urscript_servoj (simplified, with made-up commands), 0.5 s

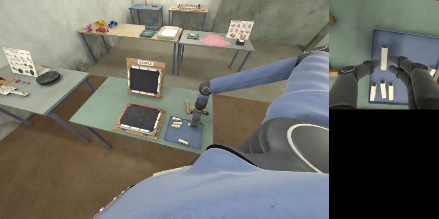R joints 85 72 -122 123 -59 -19 -10, 469 -451 54, -2 2 -100, -82 57 3, 25, tips 0 -25 176, 15 23 178, -15 24 178. Torso joints 915. Base. Camera 123 -39 873, 56 -23 -80, -39 -92 0
servoj([1.4797, 1.2583, -2.1302, 2.1403, -1.0215, -0.3332, -0.1781])
rq_move(212)
set_thumb([0.000, -0.025, 0.176])
set_index([0.015, 0.023, 0.178])
set_middle([-0.015, 0.024, 0.178])
set_torso([0.915])
set_base([0.000, 0.000, 0.0000])

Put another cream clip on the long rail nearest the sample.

servoj([1.4301, 1.2361, -2.1342, 2.1051, -0.9712, -0.3525, -0.2019])
rq_move(222)
set_thumb([0.000, -0.021, 0.176])
set_index([0.015, 0.018, 0.178])
set_middle([-0.015, 0.020, 0.178])
set_base([0.000, 0.000, -0.0002])
